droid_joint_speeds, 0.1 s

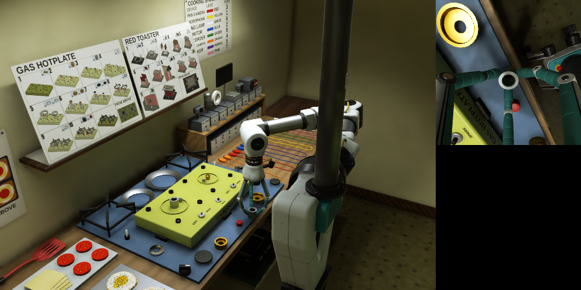R joints 114 86 -119 130 -94 84 99, 325 -324 42, 0 0 -100, -57 82 0, 27, tips 0 -20 199, 17 11 199, -17 10 200. Torso joints 342. Base. Camera -216 776 914, 48 -76 -44, -85 -53 -1

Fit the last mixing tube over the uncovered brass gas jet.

[0.22, -0.11, 0.34, -0.22, 0.40, 0.40, -0.12, 0.93, 0.000, 0.000, 0.000, 0.000, 0.000, 0.000, 0.000, 0.000, 0.000, 0.000, 0.000, 0.000, 0.00]
